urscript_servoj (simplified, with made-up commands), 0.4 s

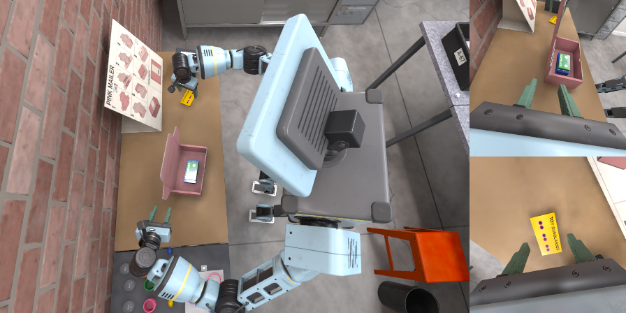R joints 71 42 -51 70 61 -92 124, 558 -392 50, -1 -1 -100, 96 -27 0, 75. L joints 62 39 -36 81 100 -80 114, 541 190 152, 2 -80 -60, -100 -2 0, 43. Torso joints 470. Base. Camera 309 223 1092, -2 -29 -96, -99 -12 6
right: servoj([1.2341, 0.7401, -0.8843, 1.2221, 1.0561, -1.6029, 2.1558])
right: rq_move(82)
left: servoj([1.0813, 0.6721, -0.6259, 1.4196, 1.7486, -1.3939, 1.9844])
left: rq_move(156)
set_torso([0.470])
set_base([0.000, 0.000, 0.0000])

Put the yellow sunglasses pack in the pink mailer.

right: servoj([1.2039, 0.7093, -0.8921, 1.1568, 1.0320, -1.5422, 2.1195])
right: rq_move(91)
left: servoj([1.0808, 0.6728, -0.6259, 1.4209, 1.7484, -1.3936, 1.9851])
set_base([0.000, 0.000, 0.0001])
